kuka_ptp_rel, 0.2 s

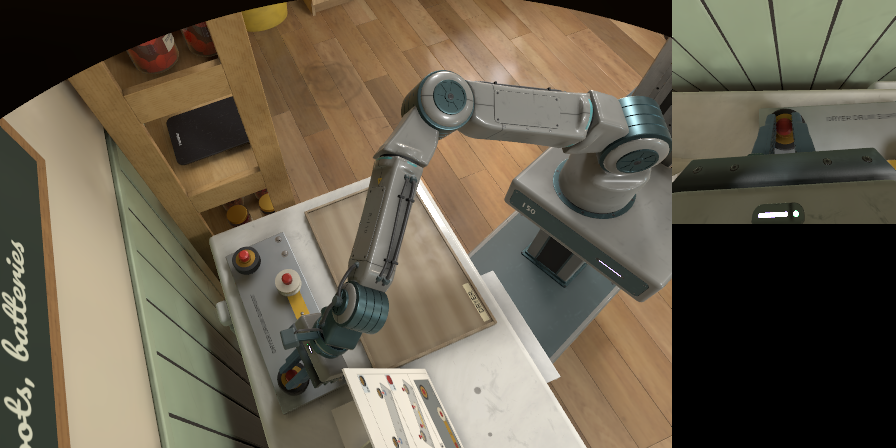R joints 44 70 67 83 -106 48 -113, 791 -127 70, 63 -18 -75, -26 -97 1, 20. Torso joints 520. Base. Camera 799 108 919, -28 -42 -86, -75 66 -8

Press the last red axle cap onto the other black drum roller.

PTP_REL {A1 0.07, A2 -0.35, A3 0.11, A4 0.05, A5 0.42, A6 0.07, A7 -0.21}
GRIP(0.0)
